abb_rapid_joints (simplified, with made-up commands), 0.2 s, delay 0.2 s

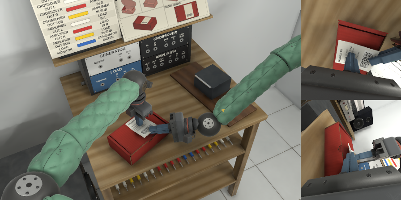R joints 95 51 -123 125 -37 -36 40, 732 -82 82, 72 67 -16, 21 0 98, 0. L joints 98 18 -104 91 97 -78 -18, 797 -73 80, 0 0 -100, -100 -2 0, 0. Torso joints 562. Base. Camera 211 362 968, 52 -45 -73, -69 -72 -6
T_ROB_R: MoveAbsJ [95.3,51.3,-123.4,125.2,-37.1,-35.9,39.8], v10, fine, tool0;
T_ROB_R: g_MoveTo 0.2;
T_ROB_L: MoveAbsJ [98.0,18.3,-104.5,90.9,97.3,-77.9,-18.0], v10, fine, tool0;
T_ROB_L: g_MoveTo 0.0;
Set_torso [562.4];
Set_base [0.0,0.0,0.0];

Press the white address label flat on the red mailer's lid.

T_ROB_R: MoveAbsJ [95.7,51.5,-123.3,125.8,-36.4,-36.0,39.3], v30, fine, tool0;
T_ROB_R: g_MoveTo 14.2;
T_ROB_L: MoveAbsJ [97.5,18.3,-104.7,90.8,96.9,-77.6,-18.0], v20, fine, tool0;
